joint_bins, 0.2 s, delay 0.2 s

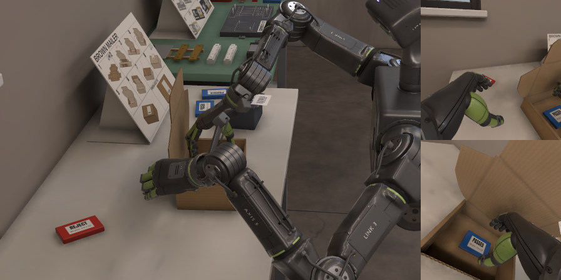R joints 117 17 -105 103 76 -73 86, 489 12 899, 0 -1 -100, 100 7 0, 77, tips 15 1 125, 21 93 126, 4 93 125, -13 94 122, -27 95 107. L joints 45 50 -5 105 74 -80 40, 527 281 962, 15 -62 -77, -99 -7 -14, 77, tips 15 -1 124, 21 -93 125, 4 -93 125, -13 -94 122, -27 -95 107. Torso joints 252. Base. Camera 202 1536 1724, 17 -87 -45, -98 -17 -4

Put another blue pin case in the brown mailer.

130 155 124 139 127 134 111 207 128 128 128 128 128 128 128 128 128 128 128 128 128 128 128 127 128 129 128 128 129 127 204 128 128 128 128 128 128 128 128 128 128 128 128 128 128 128 129 128 128 128
